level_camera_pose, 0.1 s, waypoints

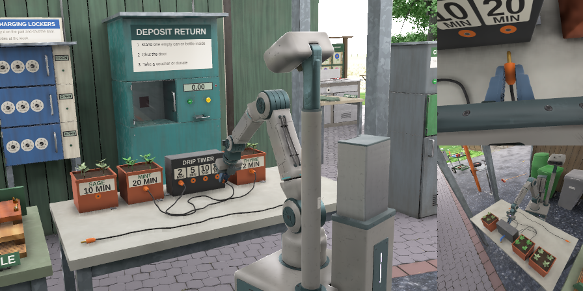R 2 539 1899, -25 82 51, 90 0 43, 14. Base. Camera 602, -1 20 98, 100 4 0
R501635725475582551590500543014 B500500500

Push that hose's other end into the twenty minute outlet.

R499633727475582551590500543000
